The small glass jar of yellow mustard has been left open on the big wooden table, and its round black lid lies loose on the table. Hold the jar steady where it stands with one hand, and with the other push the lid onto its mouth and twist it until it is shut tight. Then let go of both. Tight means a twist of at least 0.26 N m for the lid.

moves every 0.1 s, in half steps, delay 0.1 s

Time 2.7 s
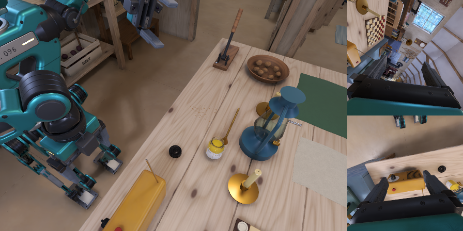C552 R455607301500600500548500588094e390563267 L492558364553509416524403504094e445544481

L417502495509546462500e489540535
L430510507509540462500e490548534
L446518515508536465500
L458528520510532466500
L468538521511528468500e499566525
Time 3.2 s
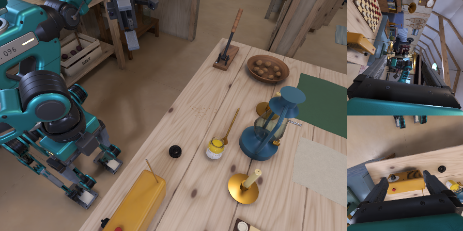C552 R455607301500600500548500588094e390562267 L474561366520505402488401492094e442558490

L475548517515524469500e505566517
L481558515519522471500e510568510
L484566512519520471500e510568507
L487572507522518471500e516566499
L490574504525516471500e519562494
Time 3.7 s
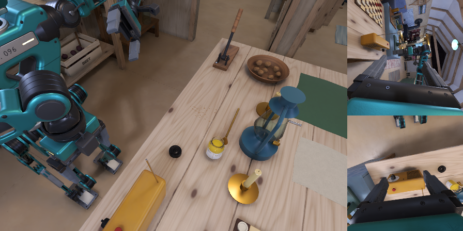C552 R455607301500600500548500588094e390562267 L468578370502520402458411481094e445577493

L496578501525514471500e520558489
L499576499525512471500e522552482
L503572494528510471500e526550478
L509570495527508473500e525546474
L513566493527506473500e527540470
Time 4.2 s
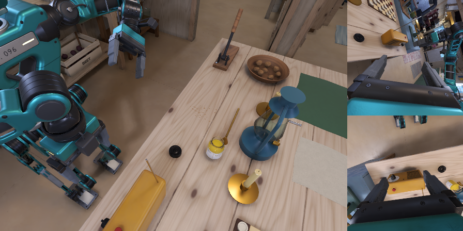C552 R455607301500600500548500588094e390562267 L468599369501543410433433467094e451591488

L516560491527504473500e528536471
L519550488524504473500e528532469
L520544489521502472500e525526466
L523538490521500472500e525524466
L522530488519498474500e525520466
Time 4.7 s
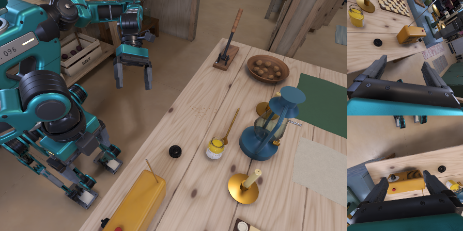C552 R455607301500600500548500588094e390562267 L473612366510560421419458458094e457599481

L522522488516498477500e522516468
L522518488515496478500e521512470
L523514490512496478500
L519508491511496479500
L516504491511496482500
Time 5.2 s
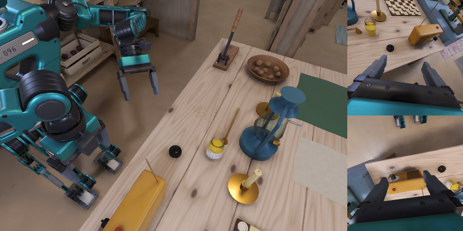C552 R455607301500600500548500588094e390562267 L480618363528567431414486451094e464604471

L514502492508498485500e514500479
L513500493505498487500e510496485
L510500496505496490500e509500486
L506500495503498492500
L504500496503500494500
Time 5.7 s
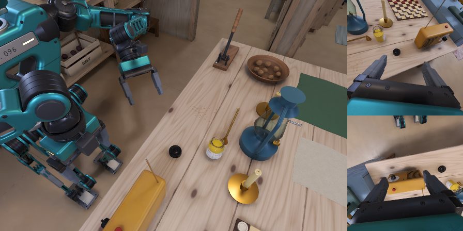C552 R455607301500600500548500588094e390562267 L483618361538567436415499448094e467604466

hold
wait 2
R500502500 L500502500
R500512500e500510500 L500510500e499510501
R500526500e500526500 L500524500e500526500
R500540500e500538500 L500538500e500538500
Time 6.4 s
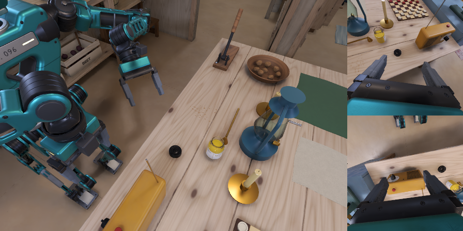C552 R455609301500600500548500588094e390565267 L483620361538567437414500448094e467607465

R500548500e500544500 L500550500e497544503
R500546500e500544500 L500548500e497542503
R500542500e500540500 L500542500e499540501
R500538500e500538500 L500538500e500538500
R500536500e500538500 L500538500e500538500
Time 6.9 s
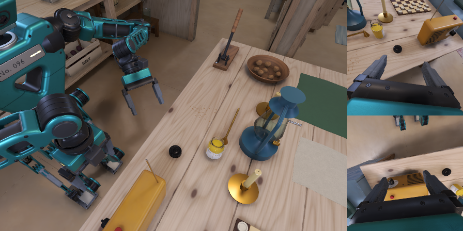C552 R455622301500600500548500588094e390577266 L483632361538567437414500448094e467618466

R500536500e500538500 L500536500e500536500
R500536500e500536500 L500536500e500536500
R500536500e500536500 L500536500e500536500
R500536500e500536500 L500536500e500536500
R500534500e500534500 L500534500e500536500
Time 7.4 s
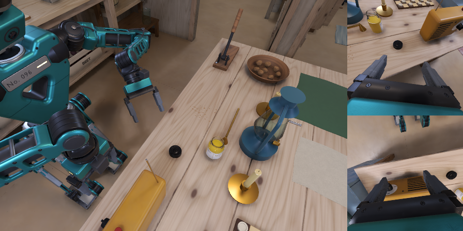C552 R455632301500600500548500588094e390587266 L483642361538567437414500448094e467629466

R500528500e500530503 L500528500e501532499
R500514500e500522503 L500514500e504522499
hold
hold
hold
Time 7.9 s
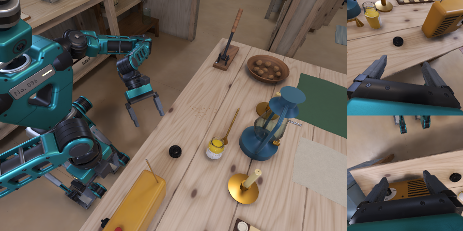C552 R455636301500600500548500588094e390592267 L483647361538567437414500448094e467633465

hold
R498504504501504504500 L504502496500496500500
R498504510505510509500 L510500490503494500496
R498504518512520516500 L518498481507492505500
R496506528519532523500 L527498473510486507492
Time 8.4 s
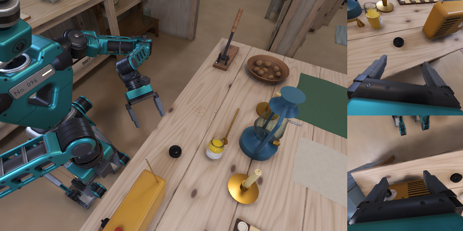C552 R454637303495600503553500585094e393593268 L485647359540568439416500446090e470634460

R497508538524544529500 L534500466511482509500
R498508545531552531500 L537502463512482508496
R501508551537556528500 L538506462514480509500
R504510554540560526500 L538512462512480510496
R509508551542564521500e478534479 L538520465511480512500
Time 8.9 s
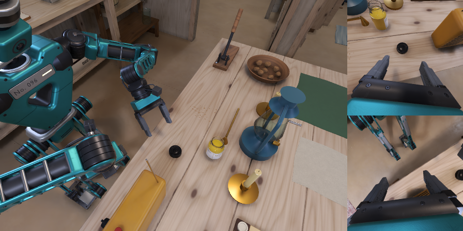C552 R454639315478590538586499551094e397600269 L495648349542578454427500432078e476634440

R514508550542568513500 L537524469510480510497
R517508547542570507500 L532530473510480510500
R522508545542572502500 L528534477510482510500
R527510541541574494500 L520534484507486507500
R527510535534570490500e432526471 L513526491505488506500
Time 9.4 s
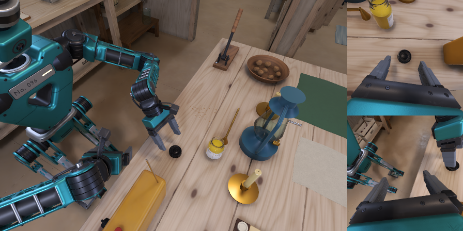C552 R459641328510565576599500487094e382612260 L504656342540587470440500420075e477634427

R516504520522544491500e458492481 L507514496
R505500506e485464495 L501504499500498500497e500500497
R500500500501502499500e499452501
R500500500e505448506
Re503452506
